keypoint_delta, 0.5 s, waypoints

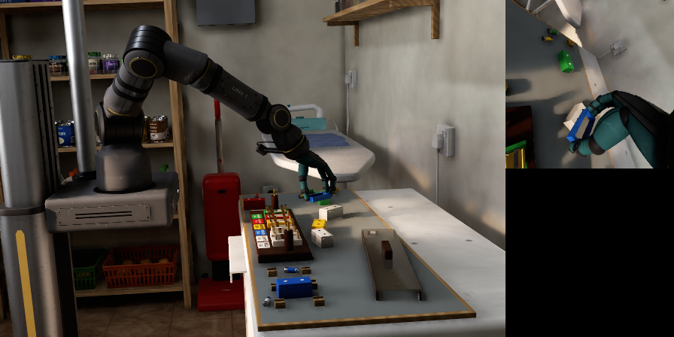R 140 325 1372, 11 98 -14, 81 -1 58, 52, tips 13 7 105, 20 71 105, 6 72 105. Base. Camera 399, -1 18 98, 100 4 0

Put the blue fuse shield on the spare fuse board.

R427500375482500529479501459t502527495i499485498m500487498
